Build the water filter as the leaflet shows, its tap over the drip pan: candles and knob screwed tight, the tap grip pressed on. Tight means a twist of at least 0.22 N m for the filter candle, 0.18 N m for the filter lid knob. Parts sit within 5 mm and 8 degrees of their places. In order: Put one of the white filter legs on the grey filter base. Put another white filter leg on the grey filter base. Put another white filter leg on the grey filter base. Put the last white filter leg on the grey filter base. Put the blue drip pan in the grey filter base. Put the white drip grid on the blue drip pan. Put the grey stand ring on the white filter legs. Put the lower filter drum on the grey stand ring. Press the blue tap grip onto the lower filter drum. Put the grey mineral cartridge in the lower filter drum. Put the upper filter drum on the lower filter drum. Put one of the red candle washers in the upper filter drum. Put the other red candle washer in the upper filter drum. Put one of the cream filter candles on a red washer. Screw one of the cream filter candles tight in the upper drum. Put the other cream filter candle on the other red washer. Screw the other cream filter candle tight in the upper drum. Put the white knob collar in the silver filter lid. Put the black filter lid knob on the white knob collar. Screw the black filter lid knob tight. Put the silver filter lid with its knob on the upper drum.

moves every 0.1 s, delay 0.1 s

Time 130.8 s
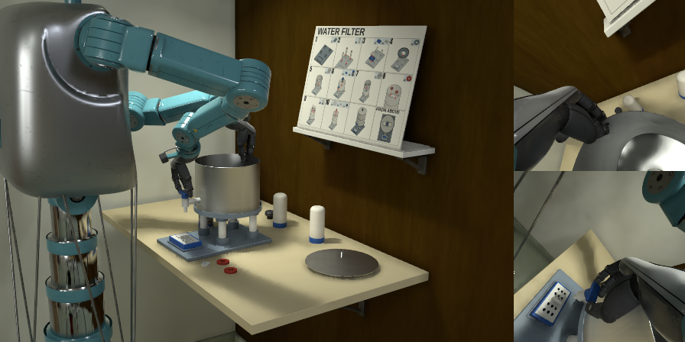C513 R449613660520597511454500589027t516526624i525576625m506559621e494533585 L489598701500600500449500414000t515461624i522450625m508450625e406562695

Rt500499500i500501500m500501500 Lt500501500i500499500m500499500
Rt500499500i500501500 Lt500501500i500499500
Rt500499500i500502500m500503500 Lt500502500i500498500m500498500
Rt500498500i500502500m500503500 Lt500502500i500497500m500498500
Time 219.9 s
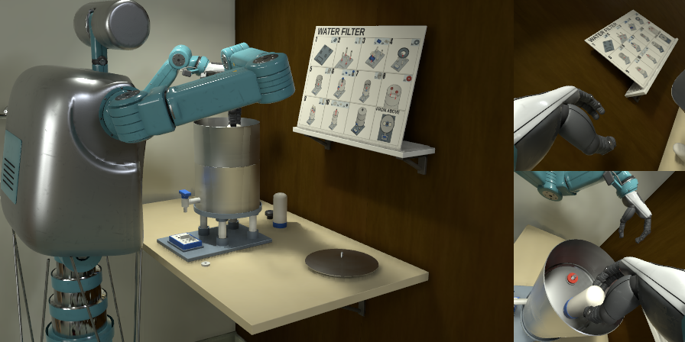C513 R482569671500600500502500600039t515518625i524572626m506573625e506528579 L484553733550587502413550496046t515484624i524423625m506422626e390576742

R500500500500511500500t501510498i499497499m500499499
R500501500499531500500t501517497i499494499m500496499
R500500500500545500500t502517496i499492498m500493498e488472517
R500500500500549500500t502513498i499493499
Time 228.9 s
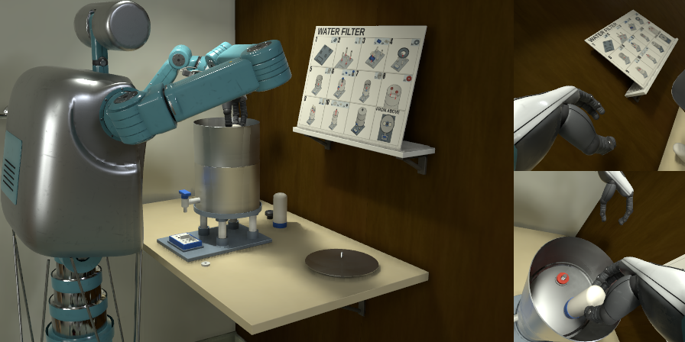C513 R482570671499600500547500588036t514520624i524571626m506572625e502520583 L484553733550587502413550496046t515484624i524423625m506422626e391576742

R500500500499551499500t502518497i499490498m500490497
R499499500499550499500t502518496
R499499500500547499500e476488539
R499499500500530500500
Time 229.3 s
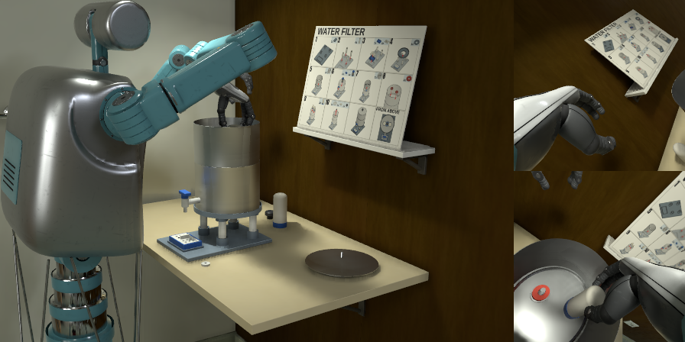C513 R482570672500600500594500533036t514520624i524570626m506571625e494512599 L484554733550587502413550496046t515484624i524423625m506422626e391576742

hold
R499500499500502500500
hold
hold
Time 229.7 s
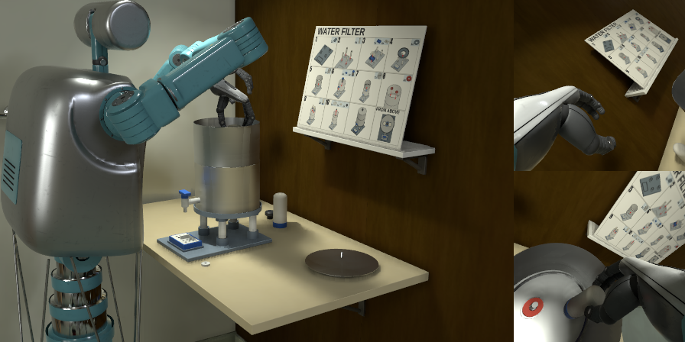C513 R482570671500600501600500507036t514520624i525570626m506571625e490510605 L484554733550587502413550496046t515484624i524423625m506422626e391576742

Rt502513498i498493498m500492498
Rt501504499i499497499m500497499
Rt500499500i500501500m500501500
Rt500499500m500501500
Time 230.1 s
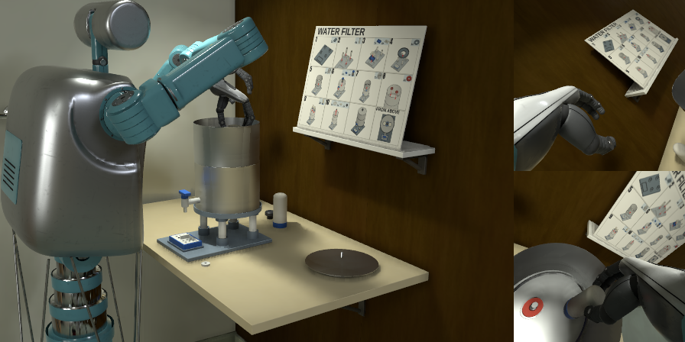C513 R482570671500600500600500507037t515519624i524571626m506572626e490510605 L484554733550587502413550496046t515484624i524423625m506422626e391576742

Rt500498500i500502500m500502500
R500500500500497500500t500498500i500502500m500502500
R500500500500479500500t500496500i500506500m500505500
R500500500499461500500t500498500m500504499
R500500499500452500500m500502499
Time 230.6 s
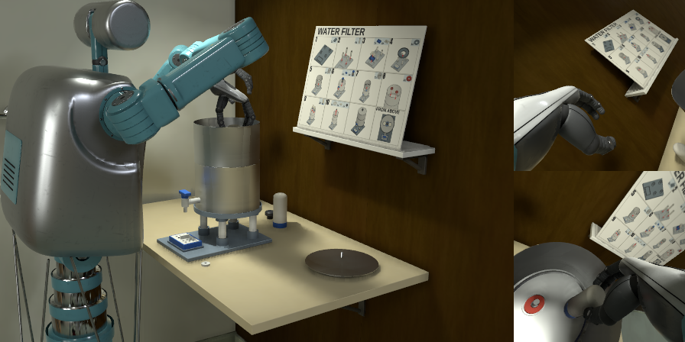C513 R482570672500600500598500519044t515517624i524575626m506576626e491511603 L484554733550587502413550496046t515484624i524423625m506422626e391576742

R500500500500450501500i499500500
R500500500500450501500e520520460
R501500500500450500500
R501500500501450500500
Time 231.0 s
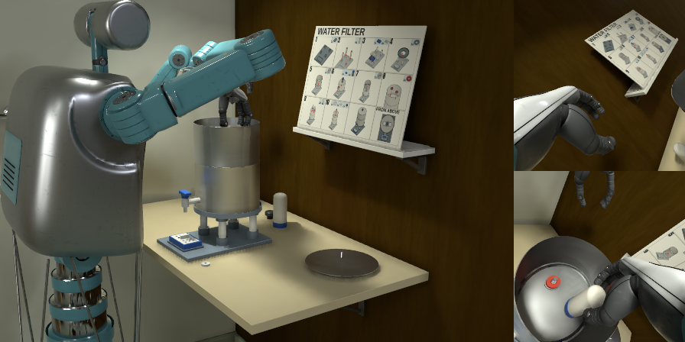C513 R482570671500600499561501579047t515516624i524578626m506578625e501517587 L484553733550587502413550496046t515484624i524423625m506422626e391576742

R501500500501453501500
R501500501501471501500
R501500501
R500500500500498500500
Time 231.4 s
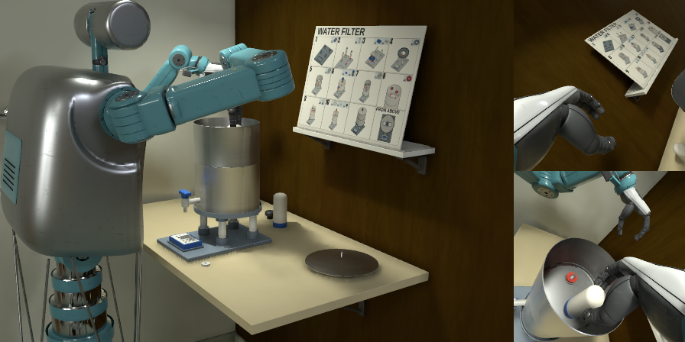C513 R482570671500600500504500600047t515516624i524578626m506578625e505527579 L484554733550587502413550496046t515484624i524423625m506422626e391576742

hold
hold
Rt501503500i500496499m500498500
Rt501505500i500494499m500496500
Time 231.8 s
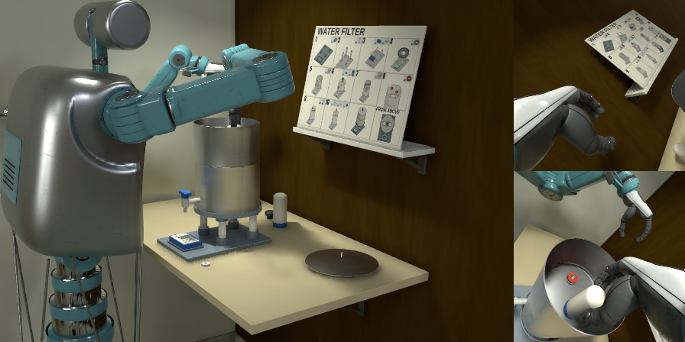C513 R482570671500600500502500600047t515516624i524577626m506578625e505527578 L484553733550587502413550496046t515484624i524423625m506422626e391576742

Ri500494500m500496500
Rt500504500i500496500m500496500
Rt500499500i500501500m500496500
R500500500500504500500m500496500
